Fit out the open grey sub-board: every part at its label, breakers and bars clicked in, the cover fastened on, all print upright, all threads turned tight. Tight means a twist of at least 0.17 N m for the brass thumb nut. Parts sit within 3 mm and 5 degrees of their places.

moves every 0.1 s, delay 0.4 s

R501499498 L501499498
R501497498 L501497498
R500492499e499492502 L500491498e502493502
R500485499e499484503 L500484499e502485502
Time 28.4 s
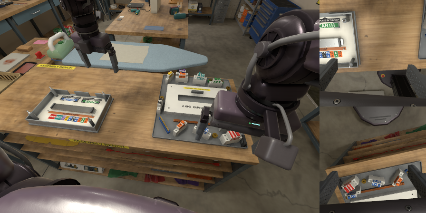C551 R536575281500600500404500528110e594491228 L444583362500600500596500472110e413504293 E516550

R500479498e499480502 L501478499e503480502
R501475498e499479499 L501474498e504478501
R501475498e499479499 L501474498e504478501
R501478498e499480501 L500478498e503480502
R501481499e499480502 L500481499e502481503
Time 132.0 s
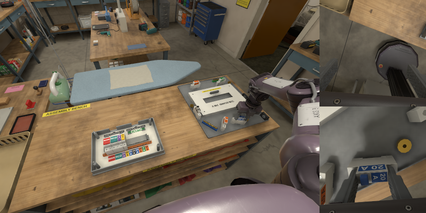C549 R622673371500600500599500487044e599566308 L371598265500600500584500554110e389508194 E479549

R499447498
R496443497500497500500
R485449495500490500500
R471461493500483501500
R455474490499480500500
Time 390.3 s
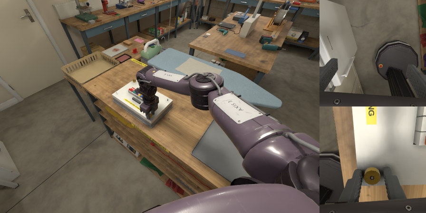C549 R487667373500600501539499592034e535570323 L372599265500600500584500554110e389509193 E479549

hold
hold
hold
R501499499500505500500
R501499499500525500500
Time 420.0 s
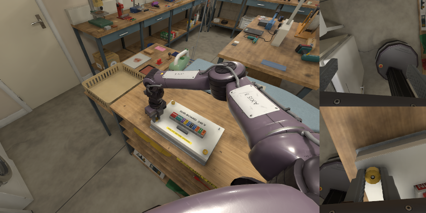C549 R495667366501600500583500556023e549565326 L372599265500600500584500554110e389509193 E479549

R501499498500555500500
R500499498500556500500
R500499499500556500500
R500499499500555500500e495507498
R500499499501555500500
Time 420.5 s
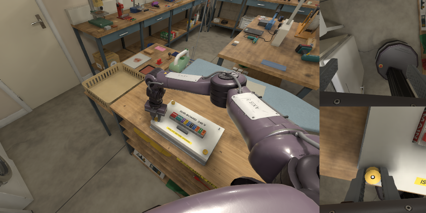C549 R495667366500600500589499455023e551572325 L372599265500600500584500554110e389509193 E479549

R500499499501556500500e496501500
R500499499500556500500e495497501
R500499499500555500500
R500499499501555500500e496500500
R500499499501556500500
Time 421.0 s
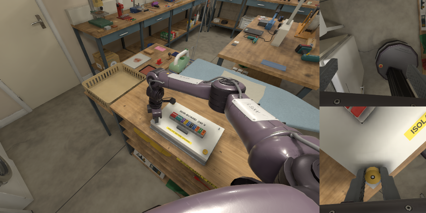C549 R495667366501600500493500400023e552577324 L372599265500600500584500554110e389509194 E479549

R500499499501556500500e497499500
R500499499501542500500
R501499499500520500500
hold
hold
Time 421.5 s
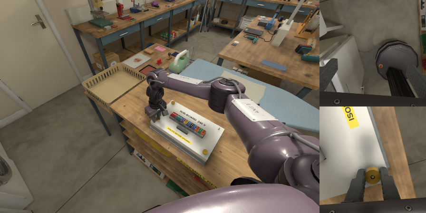C549 R495667366501600500414500449023e551577323 L372599265500600500584500554110e389509194 E479549

hold
R500499499500500500511
hold
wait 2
R502499499500487500500
R503499499500464500500
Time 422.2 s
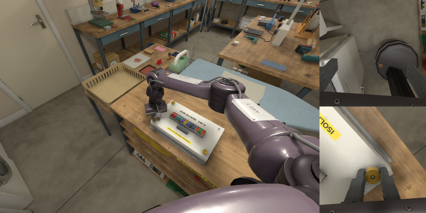C549 R495667366501600499403500475024e551577324 L372599265500600500584500554110e389509194 E479549

R503499499500449500500e496488503
R502500499500445501500
R501499500500444501500
R501499499500444500500
R501499499500444500500
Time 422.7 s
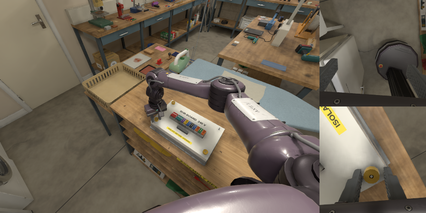C549 R495667366501600500418500442034e551574324 L372599265500600500584500554110e389509194 E479549

R502500499500444500500e493488503
R501500499500444500500
R501499499500445500500
R502499499500445500500
R502499499499444500500
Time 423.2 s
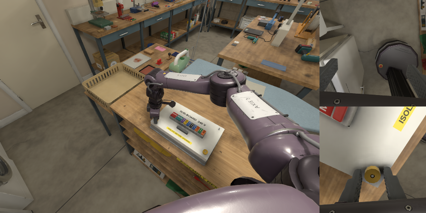C549 R495667366500600500511500401034e550568326 L372599265500600500584500554110e389509194 E479549

R501499499499444501500
R501499499500444501500e491487502
R502500499500445500500
R502499499500445500500
R501499499500444501500e495495500
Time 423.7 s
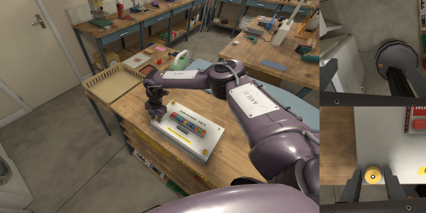C549 R495667366501600500588499453034e548563326 L372599265500600500584500554110e389509194 E479549

R501499499500444501500e497499500
R502500499500445500500e496501500
R502500499500445500500e496503501
R502499499499444500500e497505500
R502499499499444500500e496503500
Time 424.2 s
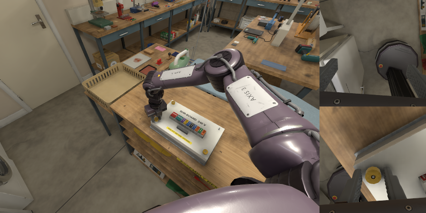C549 R495667366500600500584500555034e546557327 L372599265500600500584500554110e389509194 E479549

R501500499500457500481e497503499
R501499499500480501500
R502499499500495501500
hold
hold
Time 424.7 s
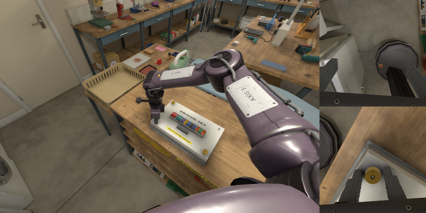C549 R495667366501600500484501599034e545557327 L372599265500600500584500554110e389509194 E479549

hold
R501500499500513500500
R501500499500536500500
R501500499500550500500
R501499499500555500500
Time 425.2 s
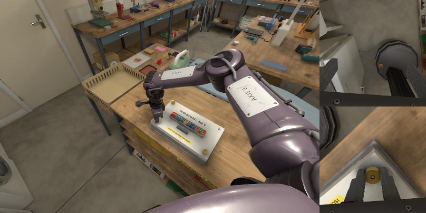C549 R495667366500600500474500597023e546557327 L372599265500600500584500554110e389509194 E479549

R501499499500556500500
R501499499500556500500
R501499499500555500500
R501499499500555500500
R501499499500556499500
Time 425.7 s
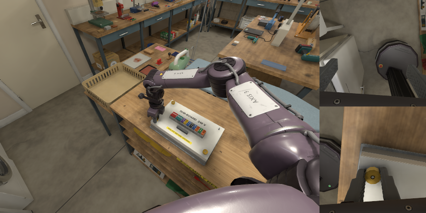C549 R495667366500600500550500587023e548562326 L372599265500600500584500554110e389509193 E479549

R501499499500556499500
R501499499501555500500
R501499499501555500500
R501499499500555500500
R500499499500556500500
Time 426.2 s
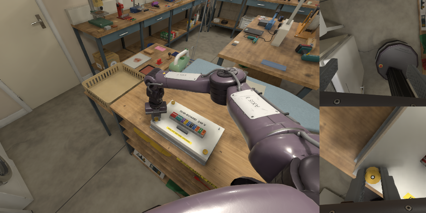C549 R495667366500600499600500498023e550569325 L372599265500600500584500554110e389509193 E479549

R500499499500556500500
R500499499500555500500e495503499
R500499499500555500500e495499500
R500499499500556500490e496498500
R500499499500556499500
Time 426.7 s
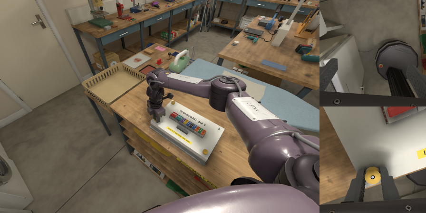C549 R495667366500600500547500412023e552575324 L372599265500600500584500554110e389509194 E479549

R500499499500555499500e494498500
R500499499501556500500
R500499499501556500500e498499500
R501499499501543500500
R501499499501520500500
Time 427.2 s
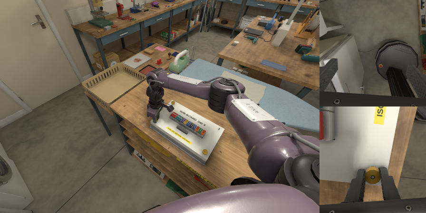C549 R495667366501600499445500416023e551577324 L372599265500600500584500554110e389509194 E479549

hold
hold
hold
hold
hold
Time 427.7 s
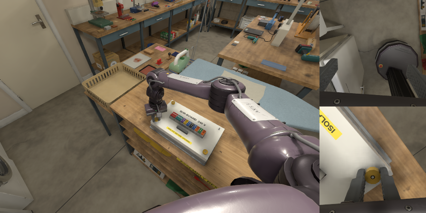C549 R495667366500600500404500472023e552577323 L372599265500600500584500554110e389509194 E479549

hold
hold
R502499500
hold
hold
R502499499500500500511
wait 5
R501499499500487500500
R501500499500465500500
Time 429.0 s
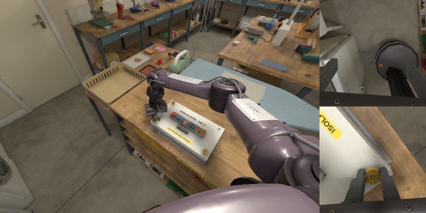C549 R496667366500600499404500472023e552577324 L372599265500600500584500554110e389509194 E479549

R501500499500450500500
R501499499500445501500
R502499499500444501500e495489504
R502499499500444500500
R501499499500444500500
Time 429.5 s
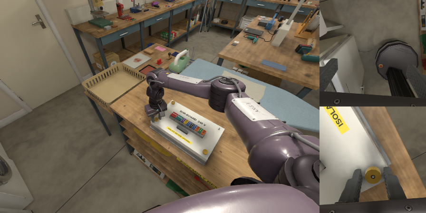C549 R496667366501600500414500449034e551576324 L372599265500600500584500554110e389509194 E479549

R501500499500444500500
R501500499500444500500e493488502
R502499499500444500500
R502499499500445500500
R502499499499445500500
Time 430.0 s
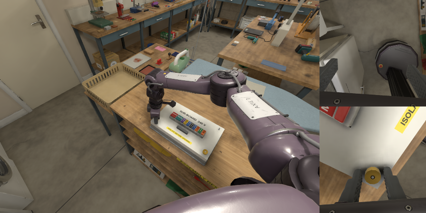C549 R496667366501600500503500400034e551570325 L372599265500600500584500554110e389509194 E479549

R501499499499444500500
R501499500500444501500e491486501
R501500499500444501500
R502499499500445500500
R502499499500445500500e493494500
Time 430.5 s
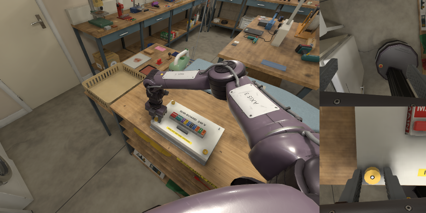C549 R496667366501600500589499455034e549564326 L372599265500600500584500554110e389509194 E479549

R502499500500444501500e498500500
R502500499499444500500e497504500
R502500499500444500500e497504500 Le499500504
R501499499500444500500e497504500
R501499499500445501500
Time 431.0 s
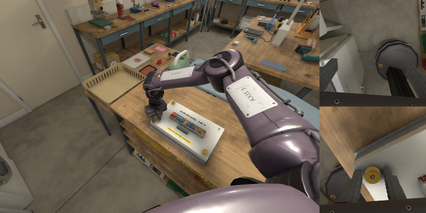C549 R496667366501600500582499557034e545557327 L372599265500600500584500554110e389509194 E479549

R501501498499457500481e495502500
R501498500500480500500 Le499500504
R502499499500495500500
hold
hold
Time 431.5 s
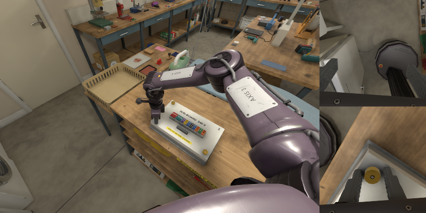C549 R496668366500600500490500599034e545557327 L372599265500600500584500554110e389509194 E479549

hold
R501500499500513500500
R501501499500537500500
R501500499500552500500
R501500499501557500500
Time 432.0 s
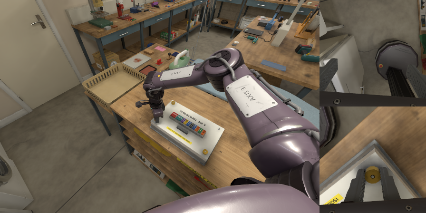C549 R496667366501600500472500596023e545556327 L372599265500600500584500554110e389509194 E479549

R501500499501557500500
R501500499501557500500
R501500499501557500500
R502500500501557500500
R502500500501557500500
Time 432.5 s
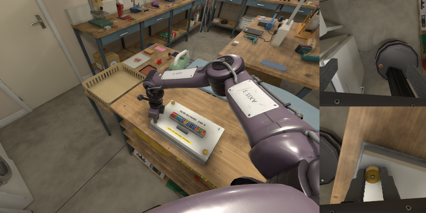C549 R496667366501600500539500592023e547561327 L372599265500600500584500554110e389509194 E479549

R502500500501557500500
R502500500501557500500
R502500500500557500500
R502500500500557500500
R502500500500557500500
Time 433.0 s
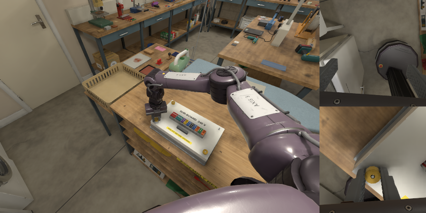C549 R496667366500600499600500508023e550569326 L372599265500600500584500554110e389509194 E479549

R502500499501557499500
R502500499500557499500e496504498
R502500499500556500500e496500500
R502500499500556500500e496499500
R502500499500557500500
